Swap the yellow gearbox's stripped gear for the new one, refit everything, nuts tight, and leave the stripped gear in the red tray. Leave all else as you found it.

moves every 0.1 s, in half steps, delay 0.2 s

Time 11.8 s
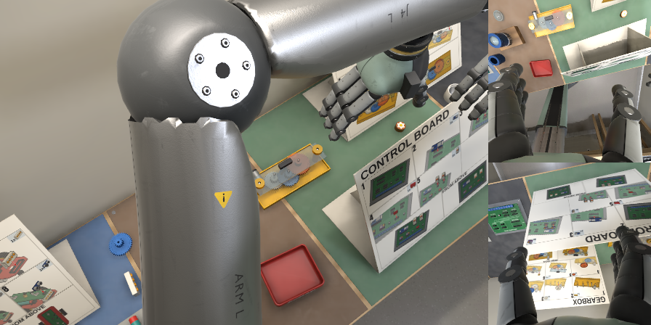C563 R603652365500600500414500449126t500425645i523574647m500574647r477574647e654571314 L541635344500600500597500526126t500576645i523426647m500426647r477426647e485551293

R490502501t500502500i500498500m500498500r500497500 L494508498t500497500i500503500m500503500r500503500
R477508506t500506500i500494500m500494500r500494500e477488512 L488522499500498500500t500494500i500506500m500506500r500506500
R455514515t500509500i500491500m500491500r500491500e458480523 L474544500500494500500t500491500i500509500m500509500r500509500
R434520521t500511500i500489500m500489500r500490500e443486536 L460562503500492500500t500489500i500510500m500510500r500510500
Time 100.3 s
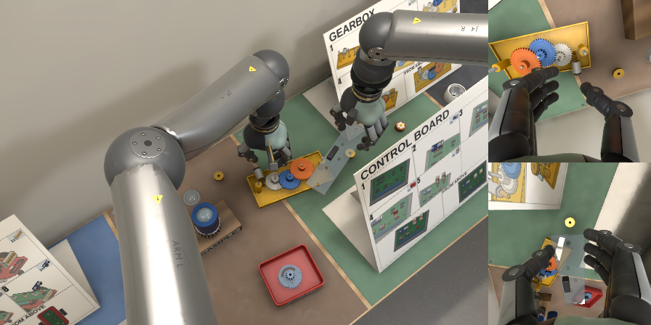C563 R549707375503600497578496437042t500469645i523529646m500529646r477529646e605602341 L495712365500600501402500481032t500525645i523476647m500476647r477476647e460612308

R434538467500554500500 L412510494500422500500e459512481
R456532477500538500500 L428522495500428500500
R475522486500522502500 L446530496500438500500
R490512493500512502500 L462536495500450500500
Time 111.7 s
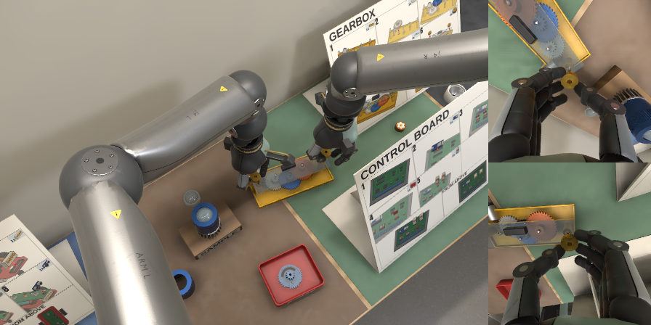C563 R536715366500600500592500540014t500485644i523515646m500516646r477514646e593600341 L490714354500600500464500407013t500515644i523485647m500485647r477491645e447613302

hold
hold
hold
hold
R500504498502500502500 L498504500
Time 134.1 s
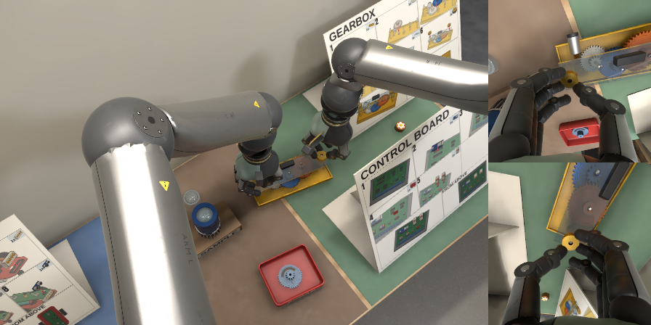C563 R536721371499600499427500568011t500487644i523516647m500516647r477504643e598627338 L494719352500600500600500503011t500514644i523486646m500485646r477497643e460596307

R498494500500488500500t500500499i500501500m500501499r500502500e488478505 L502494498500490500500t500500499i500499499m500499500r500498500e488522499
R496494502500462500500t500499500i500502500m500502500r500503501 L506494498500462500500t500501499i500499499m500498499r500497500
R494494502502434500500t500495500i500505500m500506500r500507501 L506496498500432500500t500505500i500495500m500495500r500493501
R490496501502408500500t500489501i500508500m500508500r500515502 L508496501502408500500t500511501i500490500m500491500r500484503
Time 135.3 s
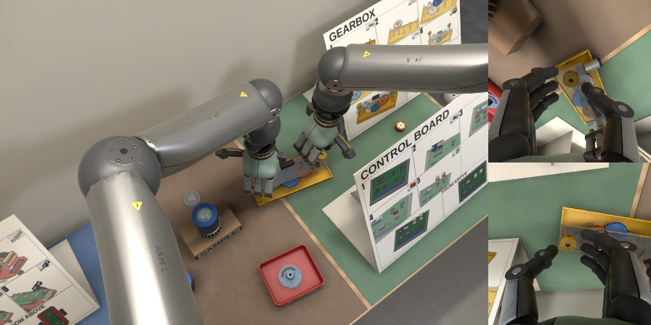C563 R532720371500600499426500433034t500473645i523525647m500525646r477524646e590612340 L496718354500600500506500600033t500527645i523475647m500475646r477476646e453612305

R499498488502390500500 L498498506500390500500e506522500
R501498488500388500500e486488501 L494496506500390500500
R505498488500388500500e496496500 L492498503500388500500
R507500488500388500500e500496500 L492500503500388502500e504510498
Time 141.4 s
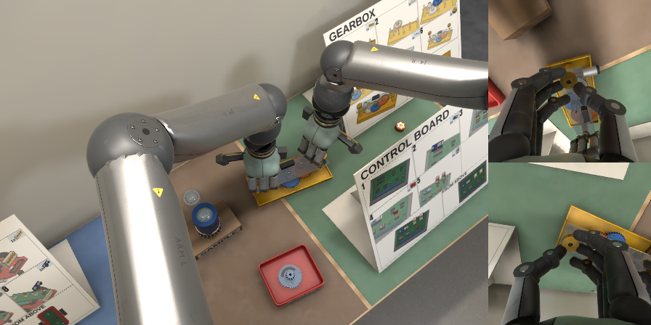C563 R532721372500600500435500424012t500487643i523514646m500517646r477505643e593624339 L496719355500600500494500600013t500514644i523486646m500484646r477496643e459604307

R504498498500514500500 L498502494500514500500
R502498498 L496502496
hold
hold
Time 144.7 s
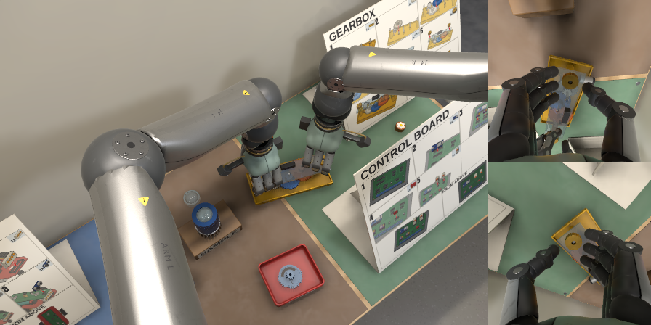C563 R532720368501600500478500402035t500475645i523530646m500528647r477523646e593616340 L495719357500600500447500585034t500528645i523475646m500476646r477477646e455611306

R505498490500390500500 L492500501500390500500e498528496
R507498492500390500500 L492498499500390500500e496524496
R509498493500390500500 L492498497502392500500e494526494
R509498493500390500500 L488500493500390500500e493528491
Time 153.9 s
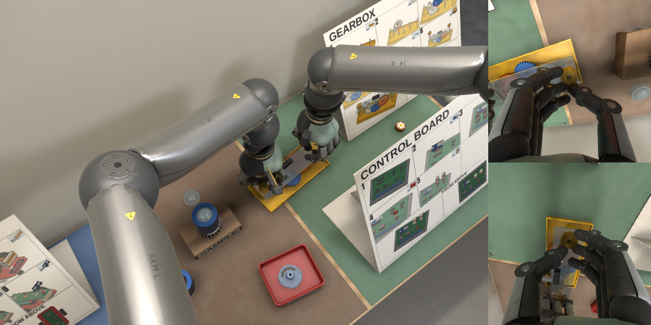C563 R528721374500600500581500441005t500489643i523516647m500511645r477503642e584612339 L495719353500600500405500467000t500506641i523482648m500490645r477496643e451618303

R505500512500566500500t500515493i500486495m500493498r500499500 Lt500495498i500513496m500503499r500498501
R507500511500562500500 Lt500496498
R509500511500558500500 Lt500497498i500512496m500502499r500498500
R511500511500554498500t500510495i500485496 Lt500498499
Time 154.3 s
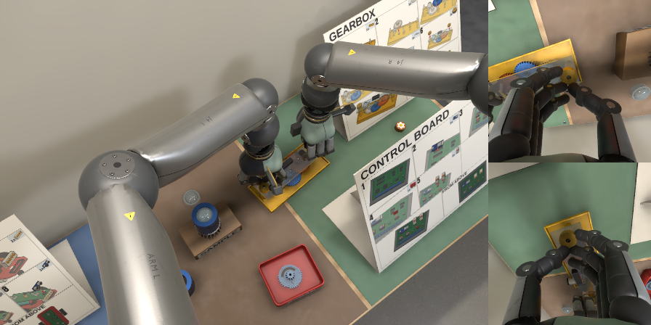C563 R526721375500600499539499408000t500492642i523516647m500507644r477503642e583616339 L495719354500600500405500467000t500506642i523481648m500490645r477494644e451618303

R511500509502544498500t500507496i500486496m500497499r500500501 Lr500498500
R512500507502532500500t500504498i500488497m500497499r500501501 Lt500497499r500499500
R512500507502518500500t500502499i500490497m500498499r500502502 Lt500495498i500513496m500504499r500501500
Rt500500501i500492498m500498500r500503502 Li500514496
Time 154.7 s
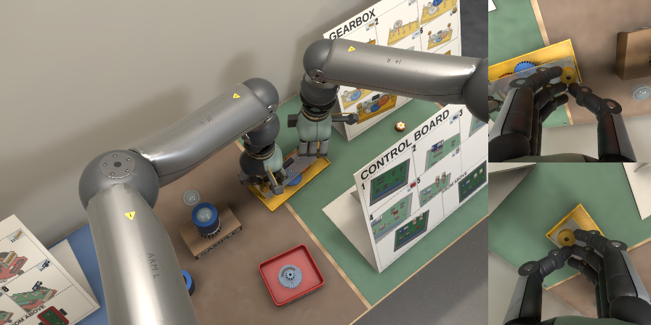C563 R526721376500600499505499400000t500495641i523514647m500508645r477502643e582619338 L495719354500600500405500467000t500507642i523481648m500489646r477492644e451618303

Rt500498501m500498500r500504502 Lt500494498
Rt500497501i500493498m500499500 Lt500495498
Rt500496502i500494499m500499500r500503501 Lt500496498i500513496
Rt500492502i500498499m500503500r500506501 Lt500501500i500510497m500501499r500496501
Rt500485503i500505499m500510500r500513501 L496504494t500511502i500502498m500494500r500489502
R512500505t500480503i500510499m500514500r500516501 Lt500517503i500497498m500490500r500485502
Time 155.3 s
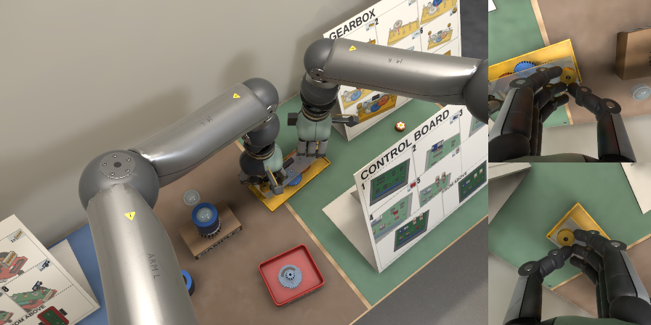C563 R526721376500600499500499400000t500495641i523514647m500510646r477506645e583619338 L495719354500600500405500467000t500506642i523481648m500489646r477493644e451618303

R512498505t500480504i500510500r500514501 L496502494t500518503m500489501r500487502
R506496500502500500500t500483502i500509500 Lt500514502i500498499m500490501
R502494498t500493501 L500496494t500507501m500495501
R504496498t500498500i500501500 Li500499500m500499500
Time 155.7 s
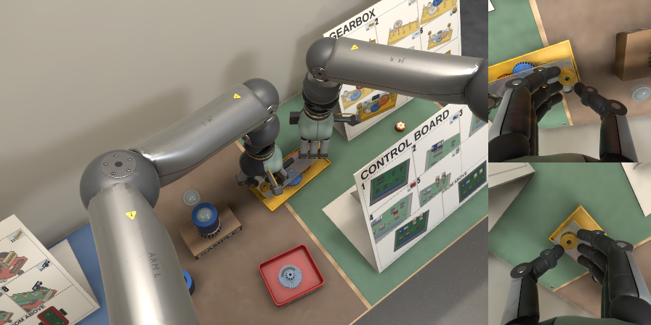C563 R527721377500600500499500400023t500480644i523521646m500521646r477521646e583619338 L495719353500600499405500468019t500518644i523478647m500481646r477481646e451618303

R508496501500498500500 L502498494
R510498499500484500500 L502498494i500501500
R510498499500466500500 L505498492i500501500m500501500
R508498495500444500500
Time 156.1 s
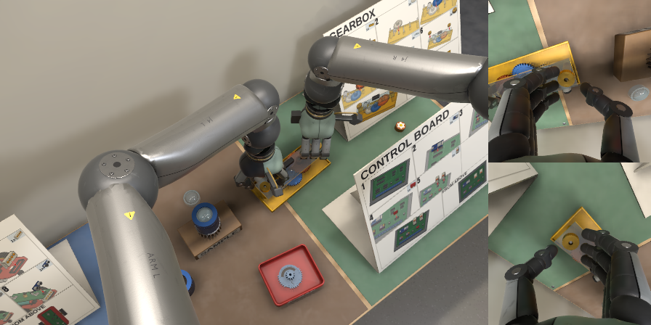C563 R528720377500600501500501400034t500473645i523526647m500524646r477524647e584619339 L495719353499600499405499468030t500524645i523477646m500476647r477478647e451618303

R507498492500422500500 L502498494
R505498492500410500500
R505498490502406500500t500502500i500498500m500499500r500498500
R505498490502410500500i500499500m500499500r500499500
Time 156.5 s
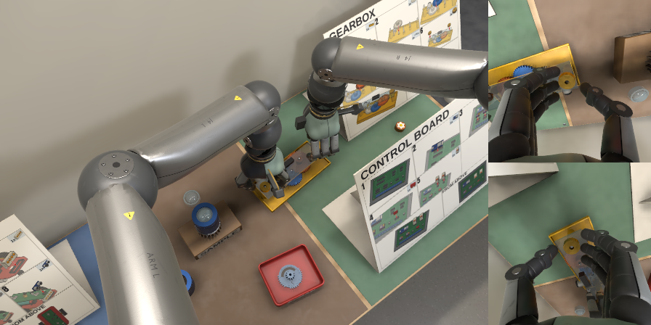C563 R530720377500600500540500408033t500473645i523525647m500524646r477524647e586616339 L496719352499600499405499468030t500525645i523478646m500477646r477478647e451618303

R507498492500418500500t500509498i500496499m500496500r500495499
R504498494500438500500t500502500i500498500m500498500r500499500
R502498494500458500500t500507498i500496499m500497499r500496499
R502498496500480500500t500499500i500500501m500500501r500501500
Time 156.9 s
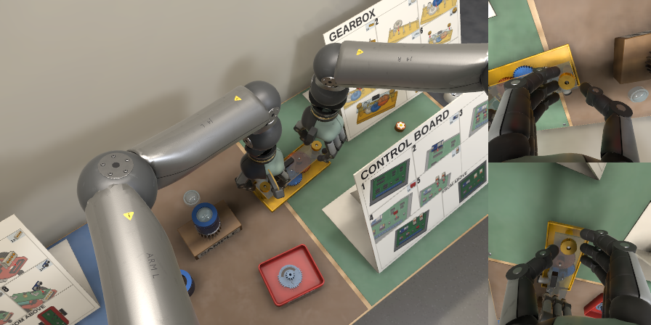C563 R531720376500600501585500447031t500475645i523524647m500523646r477523647e586611340 L496719352499600499405499468030t500525645i523478646m500477647r477478647e451618303

hold
Rt500497501m500501501
hold
Rt500500501i500499500r500500501 Lt500499500i500501500m500502500r500501500
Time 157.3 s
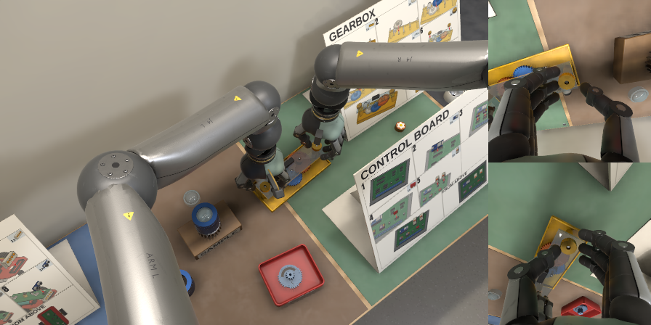C563 R531720376500600500596500471027t500477644i523522647m500522647r477522646e586609340 L496719352499600499405499468030t500525645i523478646m500477647r477478647e451618303

R494498494 L504498500502500500500t500497500r500502500
R491496491m500499500r500499500 L506496500t500493498i500503499m500503499r500504499
Rt500501500 Lt500489497i500505499m500505499r500506499
R498498496t500502500i500497500m500498500r500497500 Lt500499500i500501500m500501500r500502500
Rt500506500i500494500m500495500r500494500 Lt500499501i500503500m500504500r500503500
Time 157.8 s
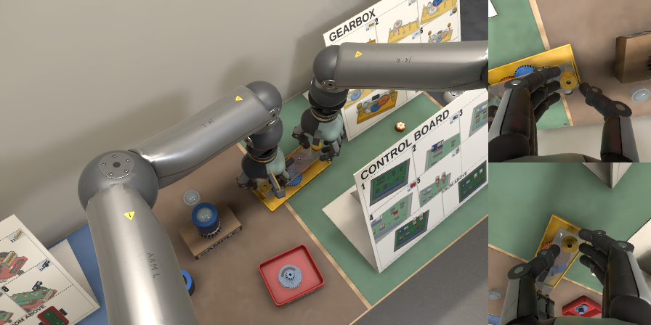C563 R530720375500600500596500471027t500477645i523522647m500522647r477522647e585609340 L496719352499600500405499468026t500522645i523479646m500479646r477479647e451618303

Rm500494500r500491500 Lt500504502i500503501m500499501r500504501
Rt500506500i500494500m500497500r500495500
Rt500506500i500494500m500500499r500495500 Li500504500m500498500r500505500
Rt500506500r500496500 Lt500501500i500505500r500504500
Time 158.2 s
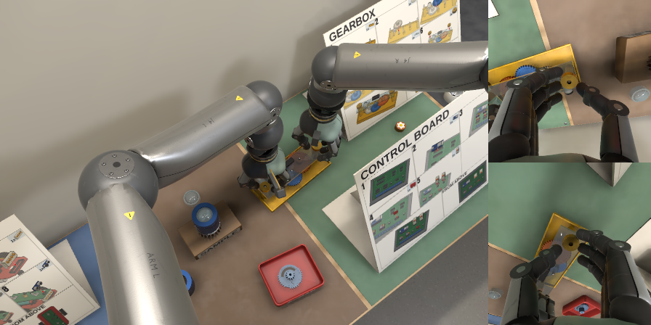C563 R530720375500600500596500471021t500480645i523517647m500519647r477517647e585610340 L497719352499600500405500468020t500519644i523482646m500481646r477483646e451618303

Rt500506497i500497498m500494498r500497499 Li500505500
Rt500512494i500494496m500489497r500495497 Lt500495498i500501499m500503499r500502499
Ri500493496 Lt500487496i500504498m500507499r500505498
R502498498t500513494i500492497m500490497r500496498 Lt500480492i500508496m500511497r500509496
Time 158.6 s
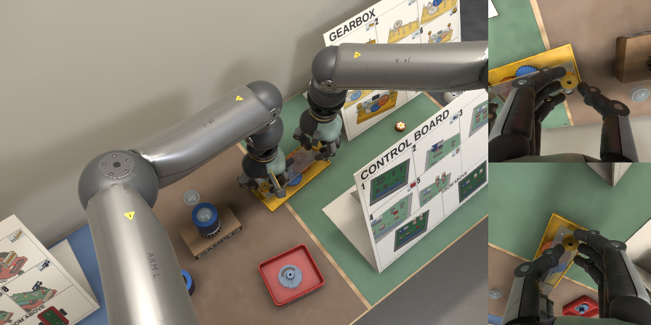C563 R530720375500600500596500471018t500484646i523515648m500519647r477512647e585609340 L497719352499600500405500468024t500521645i523486647m500479646r477488647e451618303

Lt500484493
Ri500491497m500490497r500498500 Lt500489496r500504499
L502498498i500508497m500510497r500501500
hold
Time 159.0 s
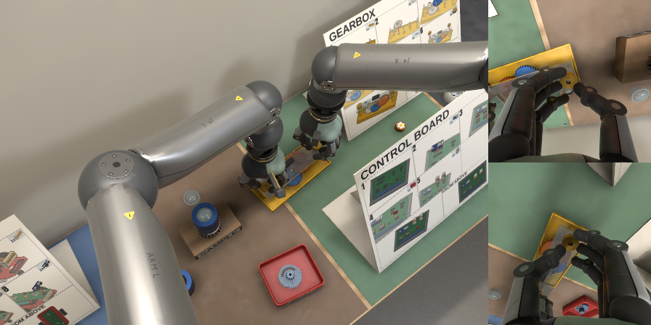C563 R530720375500600500596500471014t500485644i523515646m500517646r477508644e585610340 L496719352499600500405499468015t500515643i523487646m500482646r477494644e451618303

Lt500489496i500509497r500501500
R500500498 L500500498t500488495
R500500498500502500500 Lm500510497
R500500498500510500500 L500502498t500487495i500509497m500511497r500501500
R500502498500520502500 L500504498
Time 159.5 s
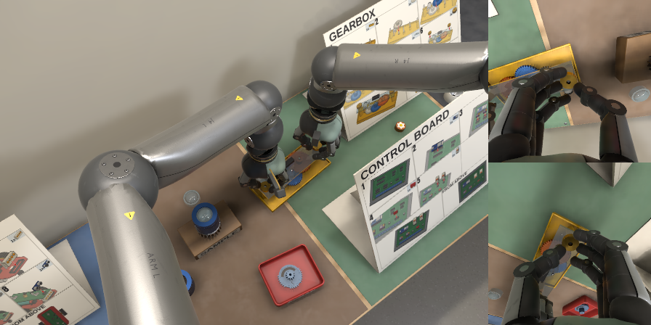C563 R530720375500600500596500471014t500485644i523514646m500517646r477507644e585610340 L497719352499600500405500468015t500515644i523487646m500482646r477496644e451618303

R500502500500528502500 Lt500485494i500510497r500502499
R500502500500534500500t500513495m500490497r500499500 Lt500484493i500511496m500513496r500503499
R500502500500534500500t500515493i500491496m500489496r500498499
R500502498500532500500t500517492i500490497m500487496r500497499e494508498 Lt500483493i500512496r500502499
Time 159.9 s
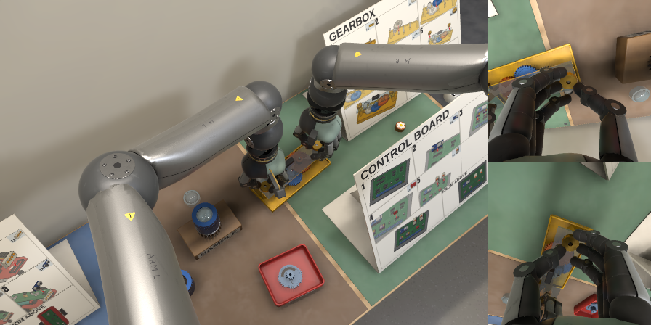C563 R530720375500600500591500458014t500486644i523514646m500517646r477507644e585611340 L496719352500600500405500467014t500514644i523487646m500482646r477497644e451619303

R500500498500530500500t500517492i500490497
R498500498500526500500r500498499
Rm500486495
hold
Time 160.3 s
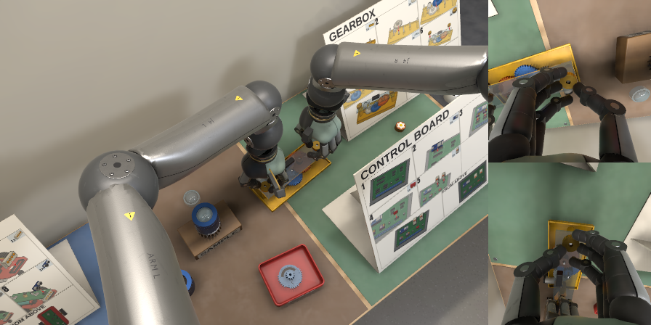C563 R529721375500600501577500436014t500486644i523513646m500518647r477504643e585612340 L496719352500600500405500467014t500514644i523487646m500482646r477500642e451618303

hold
R500500498500510500500
R500500498500518500500
R498500498500526502500
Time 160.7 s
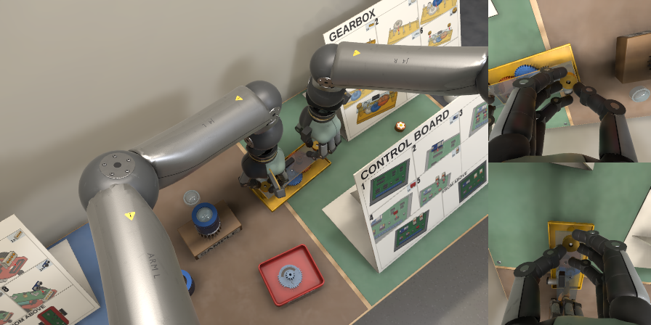C563 R529721375500600501574500433014t500486644i523513646m500518647r477503643e585613339 L496719352500600500405500467014t500514644i523487646m500482646r477500642e451618303

R498500498500530502500
R498500498500528502500
R498500498500522500500
R498500498500514500500
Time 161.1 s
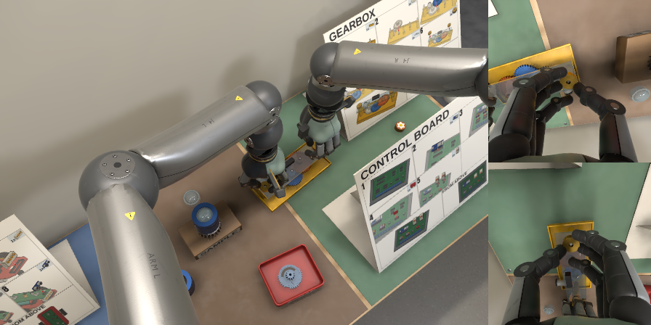C563 R529721376500600501563500422014t500486644i523512646m500518647r477503643e585614339 L496719352500600500405500467014t500514644i523487646m500482646r477500642e451618303

hold
Ri500487495
Lt500484492m500514495
R502500500500504502500
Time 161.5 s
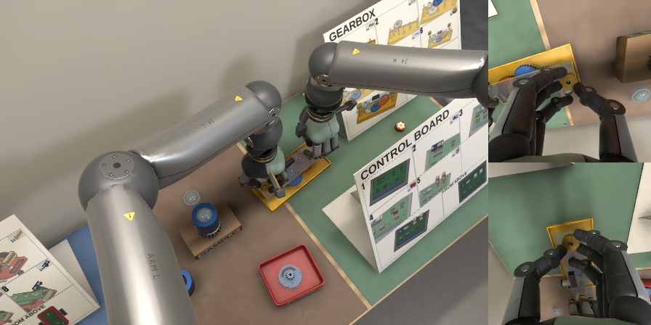C563 R529721376500600501555500416011t500487644i523515647m500516646r477503643e585615339 L496719352500600500405500467014t500514644i523487646m500482646r477500642e451618303

R500500500500518502500
R500500502500536500500
R500500506500558500500
R499500508500576500500t500515493i500488495
R500498506500584502500
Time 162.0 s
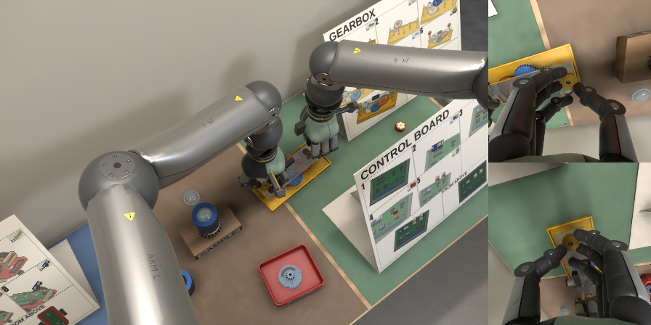C563 R529721376500600500547500412011t500487644i523515647m500516646r477503643e585616339 L496719352500600500405500467014t500514644i523487646m500482646r477500642e451618303

R498500506500584502500m500483494
R498500504500580502500
R498500502500576500500i500495498m500479493
R500500502500570500500
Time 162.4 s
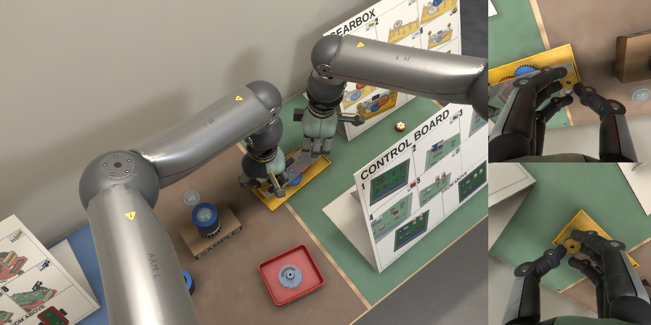C563 R529721378500600500485500401016t500487644i523510645m500521647r477503643e585620338 L496719352499600500405499467014t500514644i523487646m500482646r477500642e451618303

R500500502500566502500
R502500502500562500500i500499500m500483495
R502500502502558500500i500502500m500480493
R500500500502550500500
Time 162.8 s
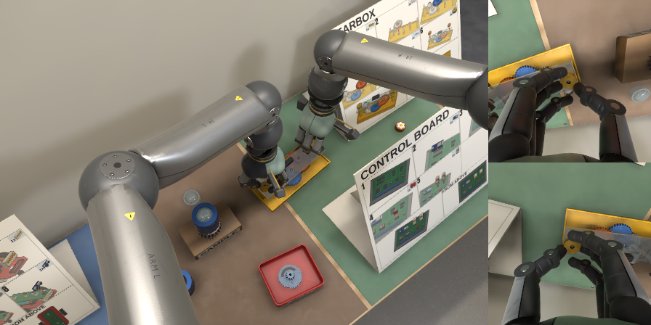C563 R530721379500600500437500422017t500487644i523506644m500521647r477503643e585624338 L496719352499600500405500467014t500514644i523487646m500482646r477500642e451618303

R500500498500540500500t500516493m500478493r500499500
R500500498500522500500
Ri500505503m500479494
hold
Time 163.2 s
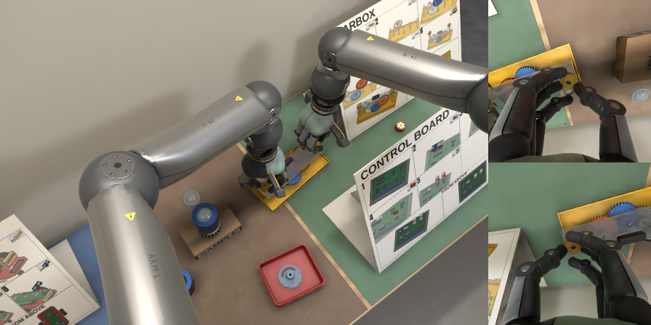C563 R531721379499600500413499450017t500488644i523504643m500522648r477503643e586626338 L496719352499600500406500467014t500514644i523487646m500482646r477500642e451618303

hold
Rt500508497i500503501m500489497 Lt500492497i500506498m500507498
Rt500499500i500500499m500499500 Lt500499500i500501500m500501500
Rm500501500r500501500 Lt500501500i500499500m500499500r500499500
Rt500499500i500501500
Rt500499500i500503500r500502500 Lt500500499i500499500m500499500r500498500
Ri500504500m500501500r500502500 Lt500500499i500499500m500499500r500498500
Rt500495500i500509501m500505500r500506501 Lt500504500i500494500m500495500r500494501
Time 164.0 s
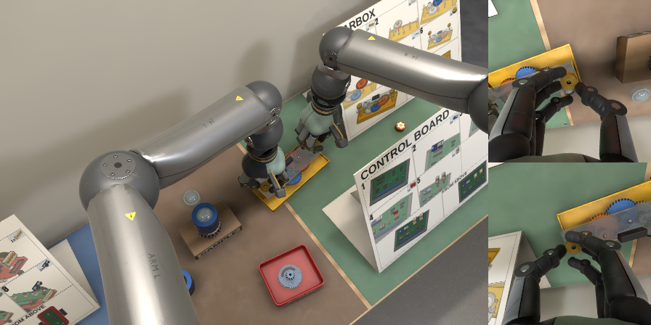C563 R531721379499600500412499453020t500487644i523503643m500524648r477503643e587626338 L497719352500600500405500467017t500516644i523486647m500481647r477500642e451619303

Rt500489500i500520503m500508499r500515502 Lt500510501i500489500m500490500r500484503
Rt500484500i500526504m500511499r500519503 Lt500516501i500485500m500487500r500477504
Rt500485501i500531503m500515499r500520503 Lt500515501i500484500m500485500r500476503
Rt500487501i500520502m500516499r500517502 L500498498t500512500i500484499m500485499r500481501
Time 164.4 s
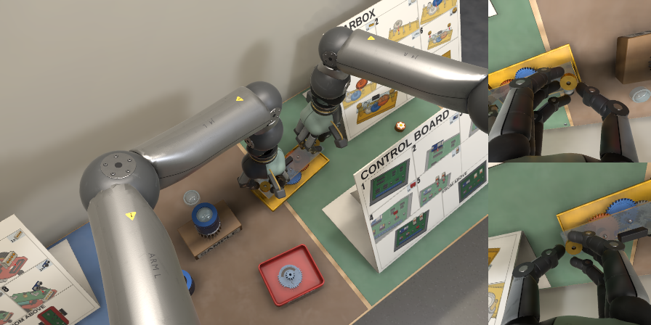C563 R531721380499600500412500453026t500483644i523510643m500527647r477509643e587626338 L497720352499600500405500468024t500519644i523482646m500477646r477494643e451619303

Ri500507500m500513498r500512501 Lt500506500i500487499m500487499
Ri500499500m500502500 Li500494500m500496500r500494500
Rm500495501 Li500502500m500503500
R500496496500502500500i500498500m500492501 Li500505501m500506501
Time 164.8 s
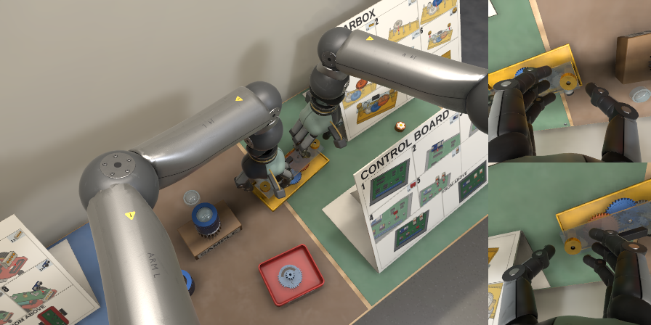C563 R530721380500600500412500453058t500468645i523537647m500543646r477530646e586626338 L496719352499600500405500468055t500534645i523464646m500461646r477470646e451619303

Ri500498500m500493500 L500496498m500506500
R502496498m500495500 Lm500505500
Rm500496500 Lm500503500
Rm500496500
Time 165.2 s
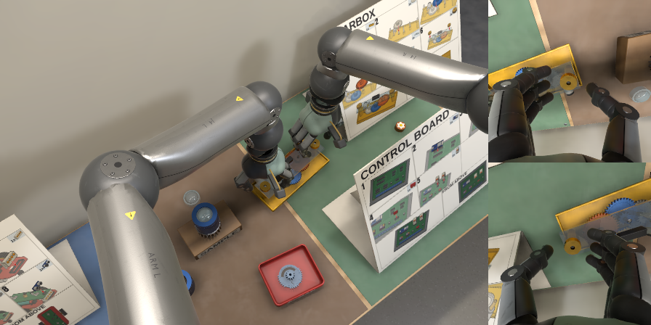C563 R530721379500600500411500454055t500466645i523534646m500538646r477532646e586626338 L496719352499600500405499468053t500534645i523466647m500464646r477468646e451619303

R502498496 L500496498
hold
R502498496
R502492496 L500492498
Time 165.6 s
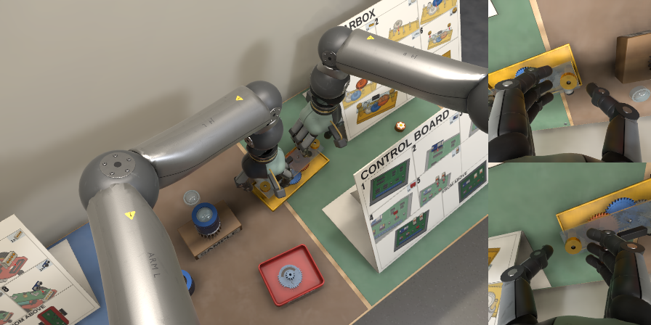C563 R531721380500600500411500454050t500466645i523533646m500534646r477533646e587626338 L496719352499600500405499468050t500534645i523467647m500467646r477468646e451618303

R502484498e494482504 L500484498
R502474498e498470506 L500474496
R500462496e500466506 L500464496e496476502
R502454496e502462506 L499454492e494460502
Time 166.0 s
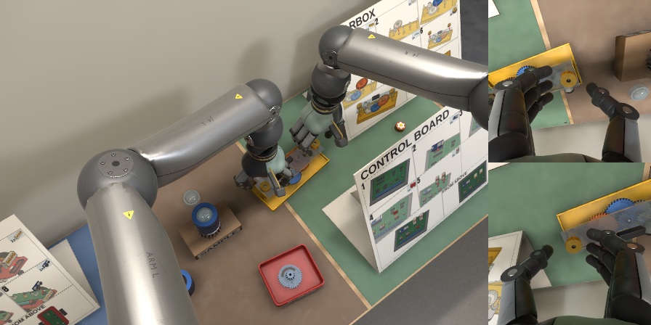C563 R531719380500600500411500454050t500466645i523533646m500533646r477533646e587624338 L496717352499600500405500468050t500534645i523467647m500467646r477468646e451617303

R506450498e502458506 L495450488e492450499
R510446499e504454506 L495448484e490444497
R510442499e504446504 L493446481e494434496
R510448501e502450500 L493450481e490442493
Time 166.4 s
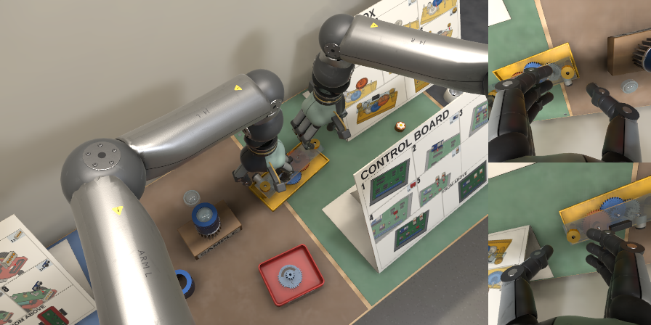C563 R531710380500600500411500454050t500466645i523533646m500533646r477533646e589615340 L496708351499600501405500468050t500534645i523467647m500467646r477468646e448609303

R506462500e498466500 L495464486e494468496
R504480498e496484502 L499482492
R502490498 L500492498
L500496498
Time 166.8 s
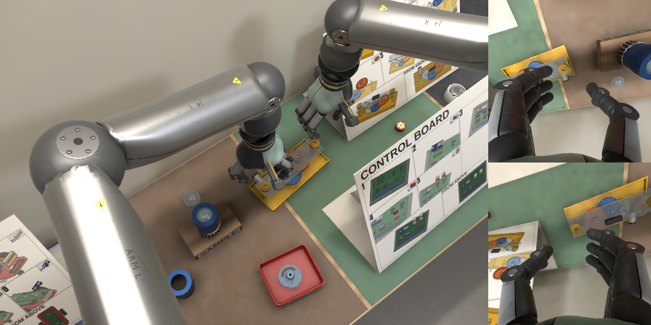C563 R533700380500600500411500454050t500466645i523533646m500533646r477533646e592605341 L495698348500600501405500468050t500534645i523467647m500467646r477468646e446598301

hold
hold
hold
hold
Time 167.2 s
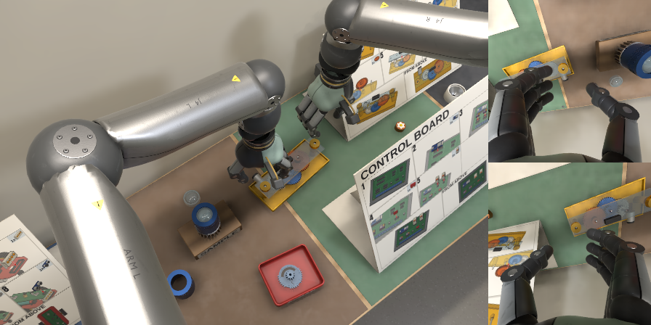C563 R533699381500600500411500454050t500466645i523533646m500533646r477533646e592604341 L495697348500600500405500468050t500534645i523467647m500467646r477468646e446597301

hold
hold
hold
hold
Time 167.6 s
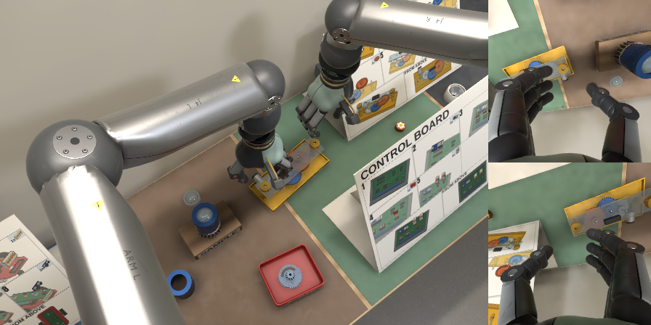C563 R533699380500600500411500454050t500466645i523533646m500533646r477533646e592604341 L495697348500600500405500468050t500534645i523467647m500467646r477468646e446597301

hold
hold
hold
hold
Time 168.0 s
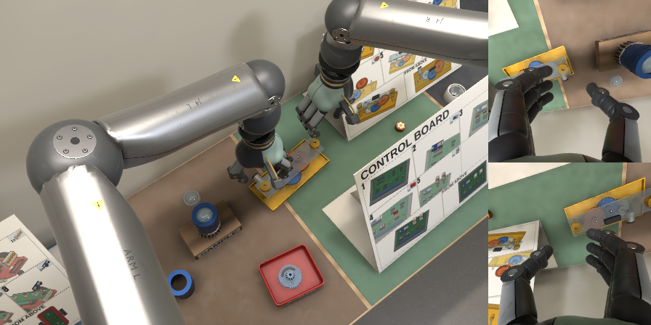C563 R533699380500600500411500454050t500466645i523533646m500533646r477533646e592604341 L495697348500600500405500468050t500534645i523467647m500467646r477468646e446597301

done
